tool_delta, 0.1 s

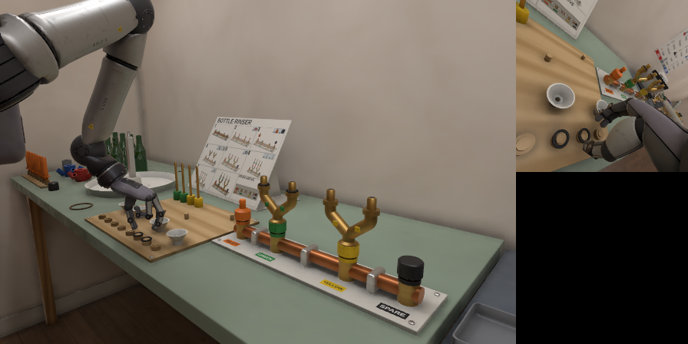R -260 271 745, 3 100 0, 100 -3 0, 34, tips 13 16 105, 20 62 106, 5 63 106, -8 34 55. Base. Camera 318, 0 20 98, 100 1 0

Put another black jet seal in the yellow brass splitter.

R500501502t500500500i500500500m500500500r500500500 B500500500
